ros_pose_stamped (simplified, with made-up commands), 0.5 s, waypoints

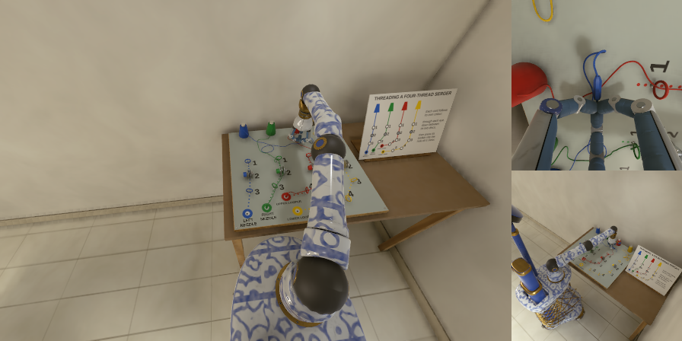R 697 -158 813, 1 0 -100, -90 43 -1, 0, tips 0 -7 133, 6 4 133, -6 4 134. Base. Head -6 51. Camera 15 142 1456, 62 -7 -78, -11 -99 0
pose: {position: {x: 0.6969, y: -0.1581, z: 0.8134}, orientation: {x: -0.532, y: 0.847, z: -0.004, w: 0.003}}
gripper: {position: 0.0000}
thumb: {thumb_x: 0.0000, thumb_y: -0.0073, thumb_z: 0.1332}
index: {index_x: 0.0065, index_y: 0.0043, index_z: 0.1333}
middle: {middle_x: -0.0063, middle_y: 0.0038, middle_z: 0.1337}
base: {forward: 0.0000, left: 0.0000, turn_left: 0.000}
head: {pan: -0.113, tilt: 0.897}

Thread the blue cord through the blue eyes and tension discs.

pose: {position: {x: 0.7008, y: -0.1233, z: 0.8334}, orientation: {x: -0.394, y: 0.918, z: 0.027, w: 0.028}}
thumb: {thumb_x: 0.0000, thumb_y: -0.0038, thumb_z: 0.1308}
index: {index_x: 0.0020, index_y: 0.0014, index_z: 0.1298}
middle: {middle_x: -0.0016, middle_y: 0.0008, middle_z: 0.1301}
base: {forward: 0.0000, left: 0.0001, turn_left: 0.000}
head: {pan: -0.111, tilt: 0.897}
